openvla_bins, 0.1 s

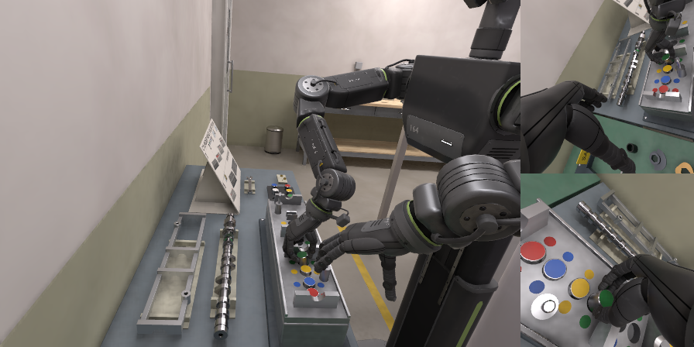R 106 206 750, 16 90 40, -99 16 2, 22, tips 12 22 104, 20 55 105, 6 58 105, -8 34 50, -18 34 45. L 143 152 443, -8 92 39, 79 30 -54, 81, tips 13 10 103, 18 -89 104, 3 -90 105, -11 -90 102, -24 -88 86. Base. Camera 1454, 8 -91 -40

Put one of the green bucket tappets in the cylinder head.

129 129 128 127 124 138 23 128 128 128 128 128 128 128 128 128 128 128 128 128 128 128 128 128 128 128 128 128 255 128 128 128 128 128 128 128 128 128 128 128 128 128 128 128 128 128 128
